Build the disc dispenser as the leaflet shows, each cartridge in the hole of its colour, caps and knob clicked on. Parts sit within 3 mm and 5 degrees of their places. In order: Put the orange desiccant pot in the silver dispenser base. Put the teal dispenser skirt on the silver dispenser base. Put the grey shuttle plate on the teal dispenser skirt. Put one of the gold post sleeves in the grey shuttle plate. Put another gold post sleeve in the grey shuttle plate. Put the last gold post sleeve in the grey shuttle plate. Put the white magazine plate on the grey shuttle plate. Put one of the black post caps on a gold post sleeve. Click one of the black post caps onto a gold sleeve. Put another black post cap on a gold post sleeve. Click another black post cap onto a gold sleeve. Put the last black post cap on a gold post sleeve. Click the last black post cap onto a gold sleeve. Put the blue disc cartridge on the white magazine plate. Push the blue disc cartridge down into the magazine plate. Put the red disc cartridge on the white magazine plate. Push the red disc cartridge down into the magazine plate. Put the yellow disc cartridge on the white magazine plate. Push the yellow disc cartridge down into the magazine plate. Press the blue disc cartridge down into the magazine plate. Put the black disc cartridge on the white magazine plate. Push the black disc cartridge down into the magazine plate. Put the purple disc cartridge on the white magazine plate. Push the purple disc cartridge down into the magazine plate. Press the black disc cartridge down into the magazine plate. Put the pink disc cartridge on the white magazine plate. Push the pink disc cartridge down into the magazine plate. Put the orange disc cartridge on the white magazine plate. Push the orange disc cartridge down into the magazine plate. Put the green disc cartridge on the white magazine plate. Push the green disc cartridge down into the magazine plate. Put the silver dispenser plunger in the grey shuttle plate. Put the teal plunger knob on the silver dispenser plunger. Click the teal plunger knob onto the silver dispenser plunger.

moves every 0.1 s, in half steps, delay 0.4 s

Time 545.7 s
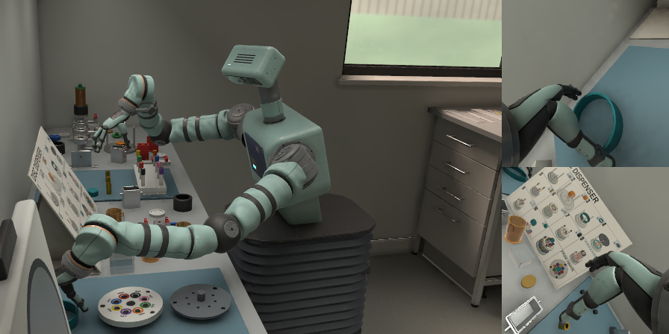C519 R403632654500600500417500444081t513490603i518589604m503590605e430636723 L408674497500600500598500521080t513523596i518399597m503398598e493641538

Lt500488507i500511507m500512507
Li500510506m500512505
Lt500501499i500503501m500499499
Lt500500499m500497498
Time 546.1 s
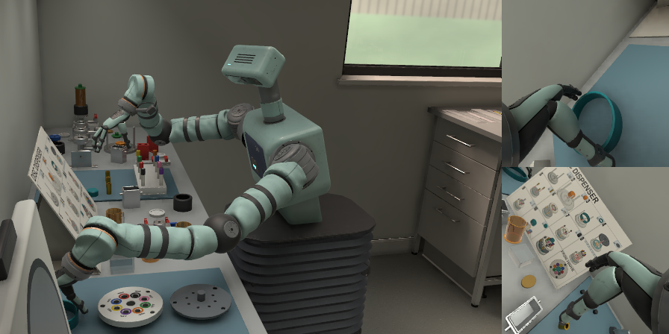C519 R403632654500600500417500444081t513490603i518589604m503590605e431636723 L408674497500600500598500521080t513522597i518400597m503400599e493641538

Lt500494501i500503500m500499499
Lt500490503i500504501m500503500
L503492502t500492502
L505472504t500491502i499509503m500505502
